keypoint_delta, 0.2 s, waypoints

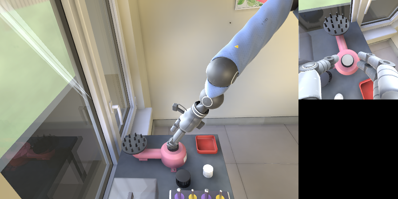R 35 594 623, -49 84 25, 45 0 90, 54, tips 0 -39 176, 15 37 178, -15 38 178. Base. Camera 1510, -6 54 84, 99 11 0

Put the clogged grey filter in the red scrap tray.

R500502499497500497501500505t500500500i500500500m500500500 B500500500
